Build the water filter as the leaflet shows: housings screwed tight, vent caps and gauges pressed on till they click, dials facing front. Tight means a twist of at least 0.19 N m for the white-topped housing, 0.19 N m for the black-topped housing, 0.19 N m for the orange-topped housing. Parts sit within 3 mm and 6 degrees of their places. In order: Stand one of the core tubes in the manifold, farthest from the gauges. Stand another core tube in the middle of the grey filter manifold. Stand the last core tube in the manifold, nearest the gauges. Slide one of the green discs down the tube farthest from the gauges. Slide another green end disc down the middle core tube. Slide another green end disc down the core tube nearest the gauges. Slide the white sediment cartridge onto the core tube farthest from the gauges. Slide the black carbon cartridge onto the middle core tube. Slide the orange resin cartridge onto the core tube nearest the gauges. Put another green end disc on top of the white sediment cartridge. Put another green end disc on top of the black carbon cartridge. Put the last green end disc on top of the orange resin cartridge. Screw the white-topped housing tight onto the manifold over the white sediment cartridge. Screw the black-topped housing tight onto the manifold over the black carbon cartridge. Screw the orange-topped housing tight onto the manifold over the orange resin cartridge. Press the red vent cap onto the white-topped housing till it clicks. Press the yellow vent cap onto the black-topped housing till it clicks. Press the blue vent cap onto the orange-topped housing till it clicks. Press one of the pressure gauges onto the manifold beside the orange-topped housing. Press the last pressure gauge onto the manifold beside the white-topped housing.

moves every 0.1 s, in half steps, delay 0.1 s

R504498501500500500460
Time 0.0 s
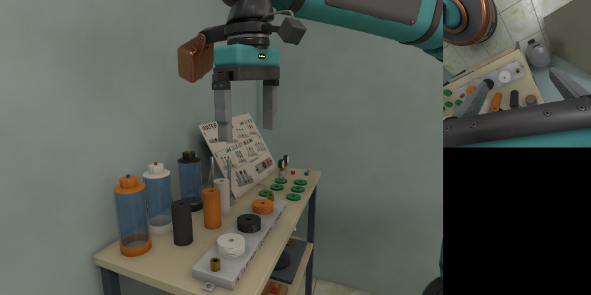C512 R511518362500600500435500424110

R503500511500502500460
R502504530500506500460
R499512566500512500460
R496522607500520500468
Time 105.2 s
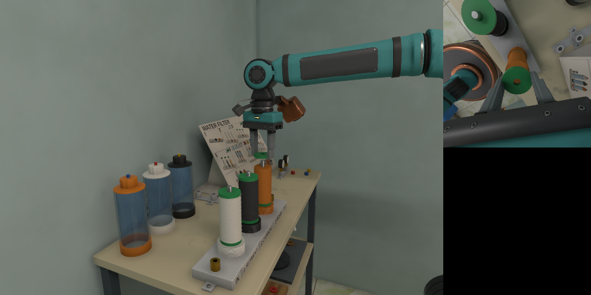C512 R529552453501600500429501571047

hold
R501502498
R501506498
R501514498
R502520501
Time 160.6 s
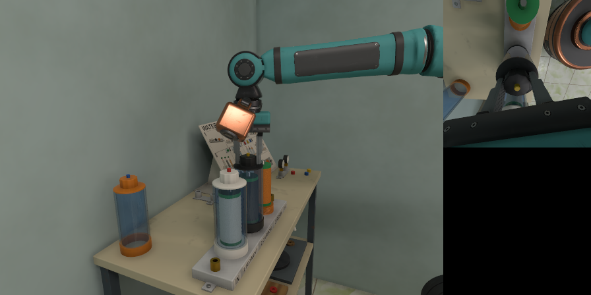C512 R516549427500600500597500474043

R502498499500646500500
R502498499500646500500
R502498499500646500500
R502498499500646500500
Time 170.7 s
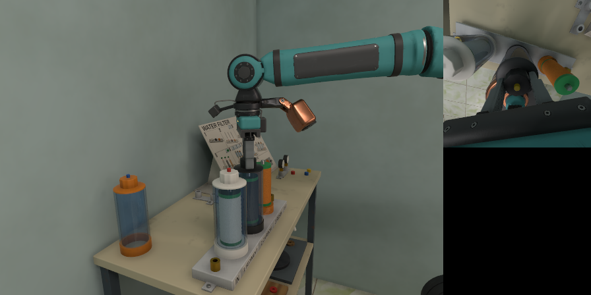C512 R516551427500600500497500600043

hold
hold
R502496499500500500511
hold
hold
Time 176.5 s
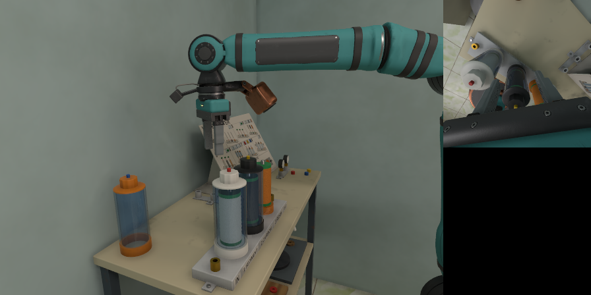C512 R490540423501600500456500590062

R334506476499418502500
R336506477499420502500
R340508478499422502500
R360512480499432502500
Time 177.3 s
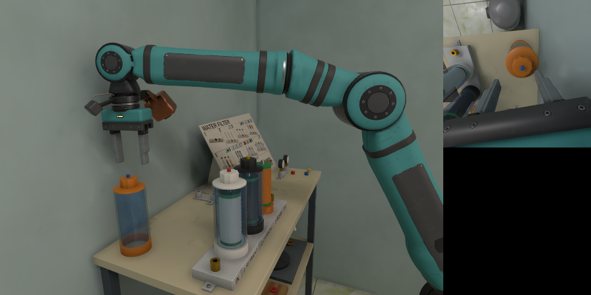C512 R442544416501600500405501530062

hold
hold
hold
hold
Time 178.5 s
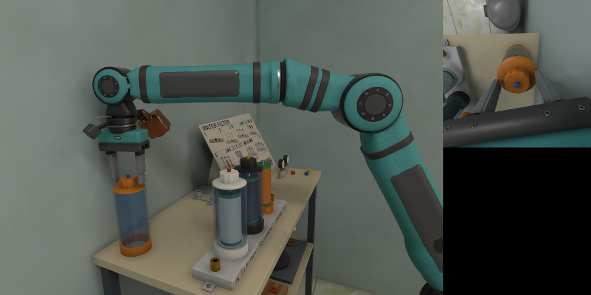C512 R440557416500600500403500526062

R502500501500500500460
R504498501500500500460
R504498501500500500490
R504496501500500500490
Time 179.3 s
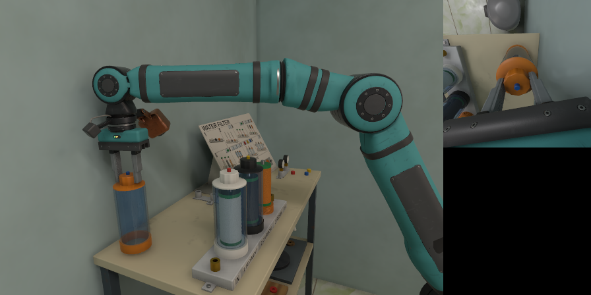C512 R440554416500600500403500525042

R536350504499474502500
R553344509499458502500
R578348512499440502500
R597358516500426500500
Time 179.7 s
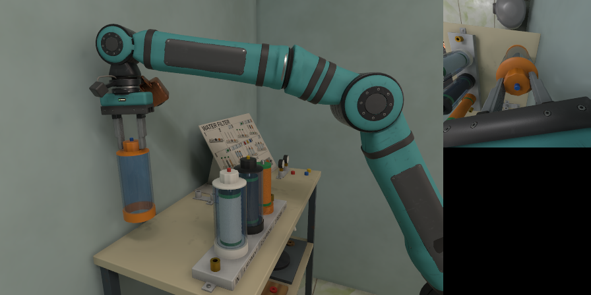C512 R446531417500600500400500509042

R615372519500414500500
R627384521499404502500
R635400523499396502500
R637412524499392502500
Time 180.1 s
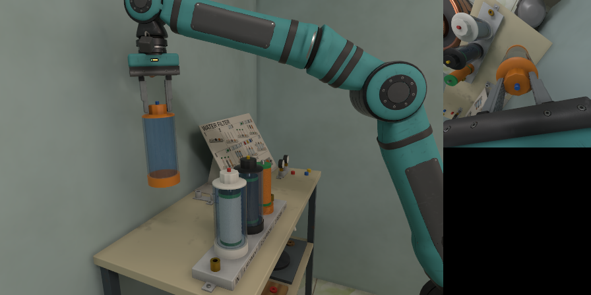C512 R464511420500600500408500461042

R634424527500392500500
R627430529500390500500
R620438533500390500500
R614444538499390502500
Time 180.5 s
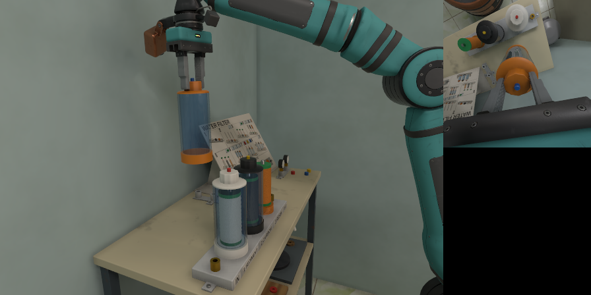C512 R485499425501600500448500415042

R609452540499392502500
R603456545499392502500
R597464547500390500500
R587470551500390500500
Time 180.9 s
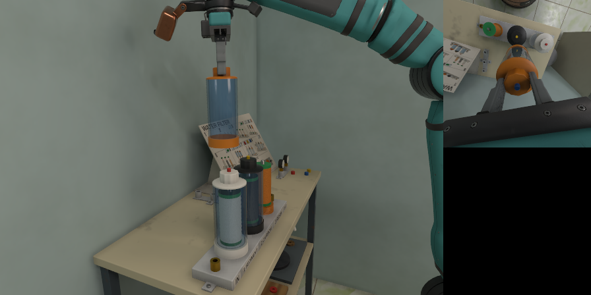C512 R502492431500600500507500400042

R580476553500390500500
R577480558500390500500
R572486559500390500500
R570496558500392500500
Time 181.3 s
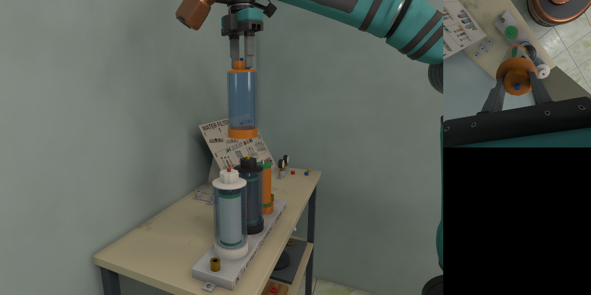C512 R515489440500600500565500424042

R568516558500394500500
R563542554501402498500
R552570542501422498500
R535588529501444498500
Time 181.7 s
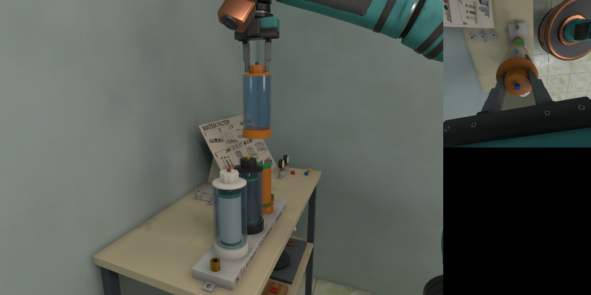C512 R525493450500600500596500472042

R520582516500468500500
R510562507
R506534502
hold
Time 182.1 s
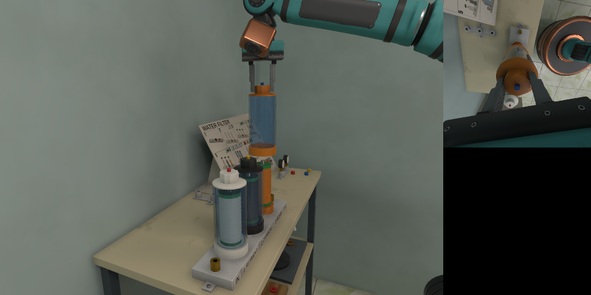C512 R528506453500600500600500491042

hold
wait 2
R504500501
R504506501
R504520501
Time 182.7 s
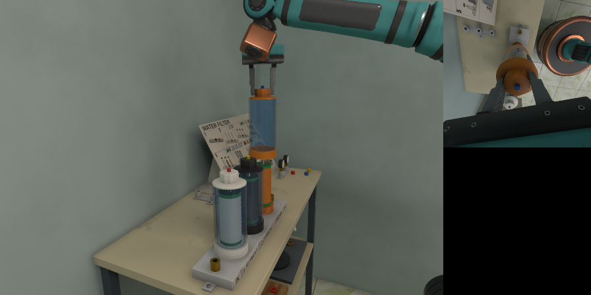C512 R528507453500600500600500491042

R504534501
R504556501
R502574501
R502592499
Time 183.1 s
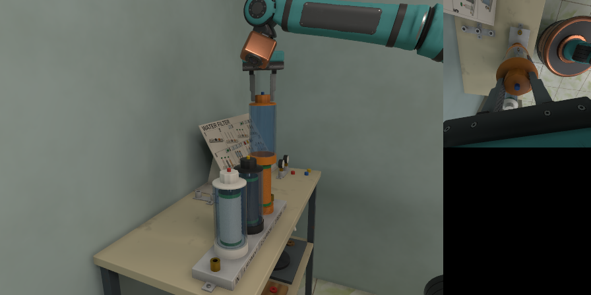C512 R529512453500600500600500491042

R502602499
R502606499
R504602499
R504582499
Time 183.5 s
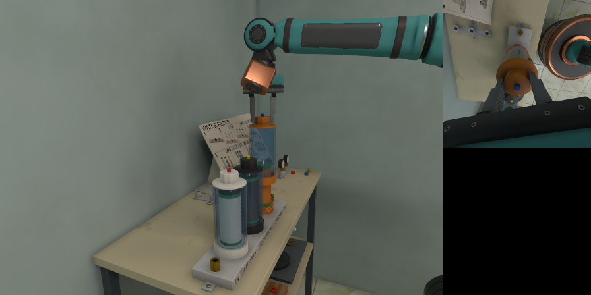C512 R528529453500600500600500491042

R504560499
R502532499
hold
hold
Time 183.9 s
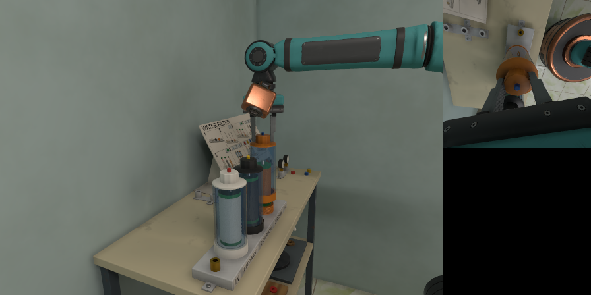C512 R529541453500600500600500491042

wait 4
R501498498
hold
hold
R502496499
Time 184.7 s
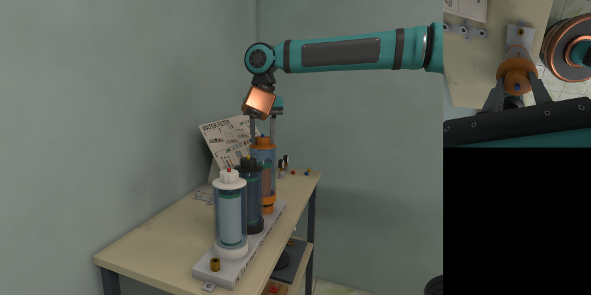C512 R528542453500600500600500491042

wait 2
R502500499
R502504499
R502514499
R502522501
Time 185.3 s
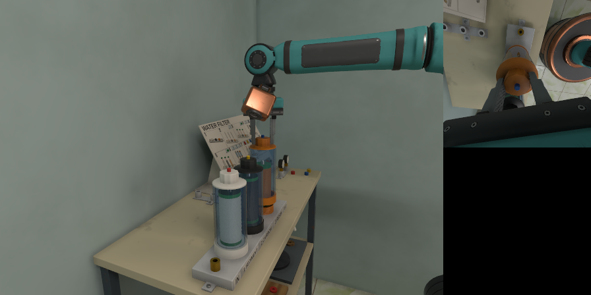C512 R529543453500600500600500491042

R502526501
R502526501
R502518499
hold
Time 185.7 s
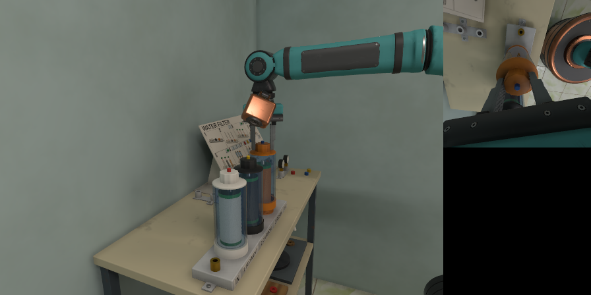C512 R529547453500600500600500491042

hold
hold
R502498499500522500500
R502498499500548500500
R502498499500584500500
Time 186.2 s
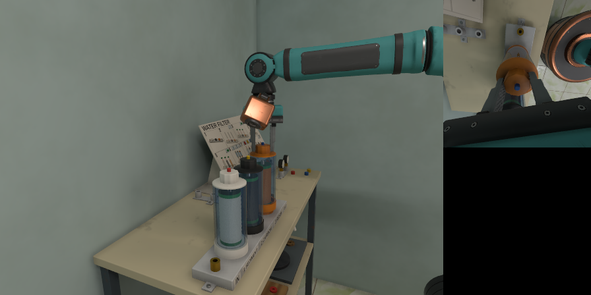C512 R529548453500600500599500485042

R502500499500612500500
R502500499500630500500
R502500499500636500500
R503500497500640500500
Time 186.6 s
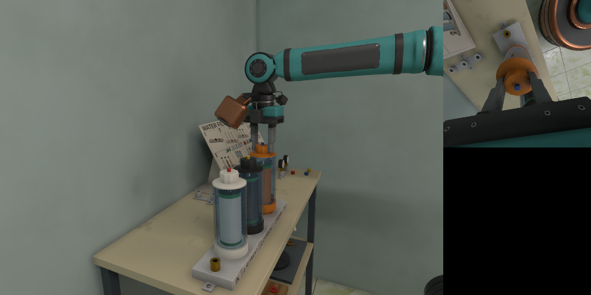C512 R529548453500600500572500431042

R503500497500640500500
R503500497500642500500
R503500497500640500500
R503500497500640500500
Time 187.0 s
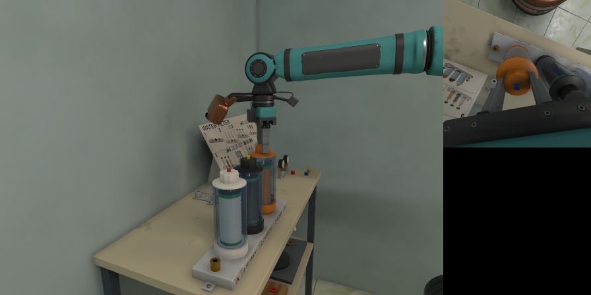C512 R529548453500600500500500400042

R502500499500640500500
R501500498500642500500
R501500498500642500500
R501500498500642500500
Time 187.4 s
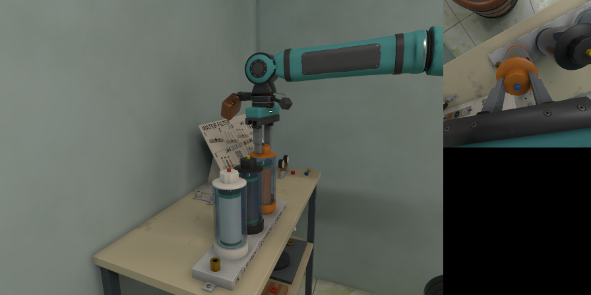C512 R529548452500600500428500430042

R501500498500640500500
R501500498500640500500
R501500498500640500500
R501500498500642500500
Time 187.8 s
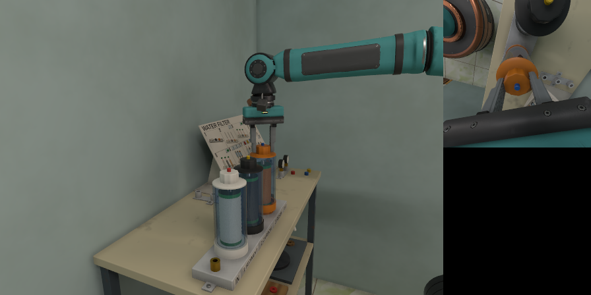C512 R529548452500600500400500503042

R501500498500642500500
R500500500500642500500
R500500500500640500500
R500500500500640500500
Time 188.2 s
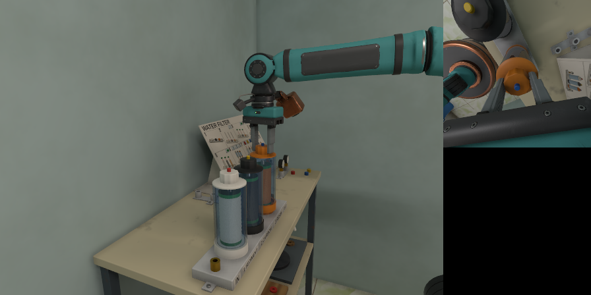C512 R528548452500600500433500574042

R502500501500636500500
R502500501500618500500
R502500501500594500500
R502498499500558500500
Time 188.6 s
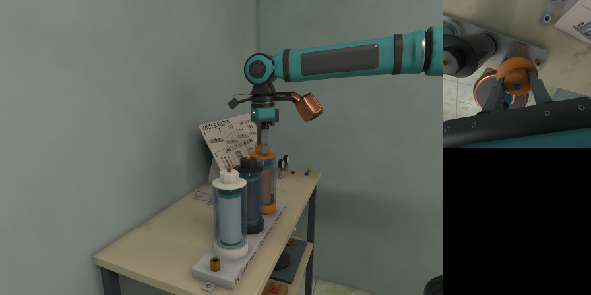C512 R528548453500600500500500600042

R502498499500530500500
hold
hold
hold
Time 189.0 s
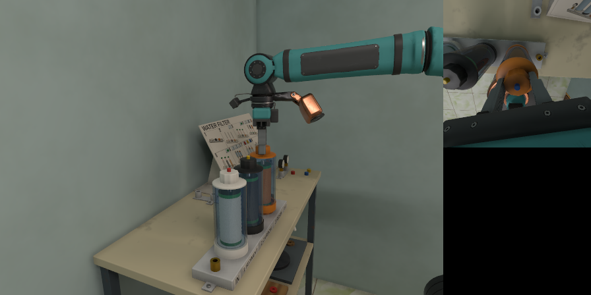C512 R528548453500600500519500598042

hold
R502500499500500500512
hold
hold
hold
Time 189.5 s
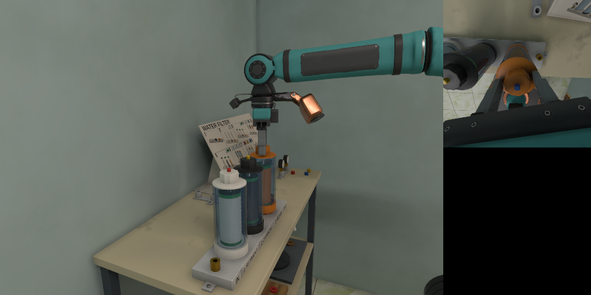C512 R528549453500600500519500598054

R502498501500488500500
R502498499500470500500
R502498499500438500500
R502498499500402500500
R502498499500376500500
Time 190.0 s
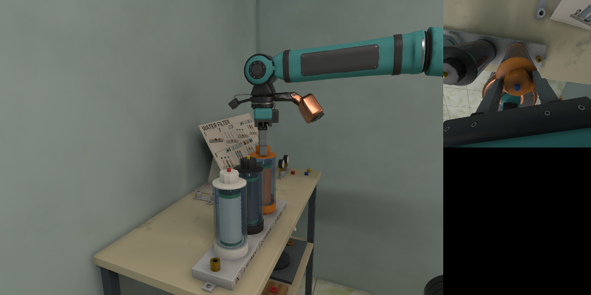C512 R528549453500600500505500600054

R502498499500362500500
R502498499499356502500
R502498499499354502500
R502498501501354502500
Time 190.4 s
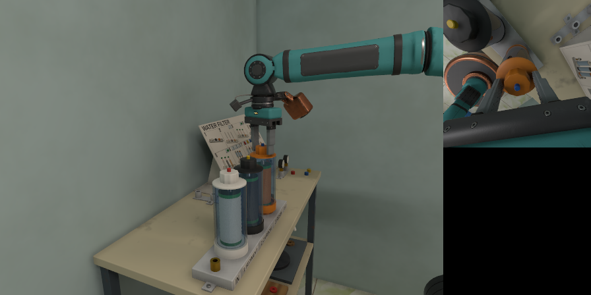C512 R529549452500600500436501577054

R502498501502354501500
R502496499502354501500
R502496499500354500500
R502498499499356502500
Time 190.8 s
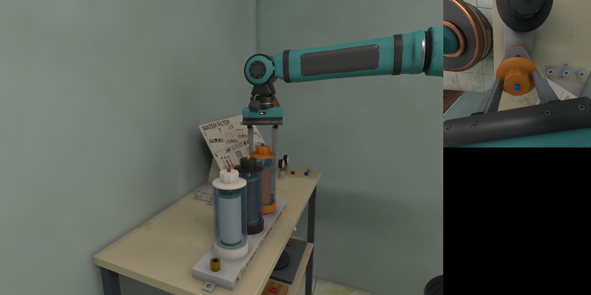C512 R529549453501600500400501495054

R502498499499356502500
R502498499499356502500
R502498499499354502500
R502498501499354502500
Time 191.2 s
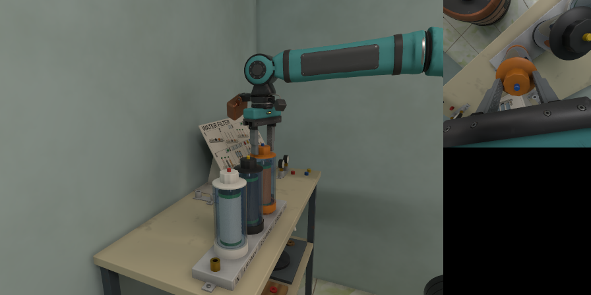C512 R529549452500600500428500430054

R502498501499354502500
R502498501499354502500
R502498499500354500500
R502498499500354500500
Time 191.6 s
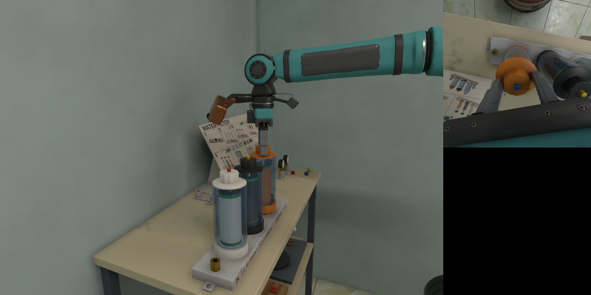C512 R529549453500600500503500400054

R502498499500356500500
R502498501498356499500
R502498501498356499500
R502498501498354499500
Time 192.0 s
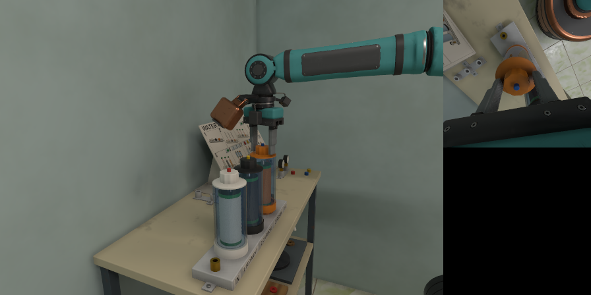C512 R529549452500600500576500435054

R502498499500354500500
R502498499500354500500
R502498499500354500500
R500498500501368498500
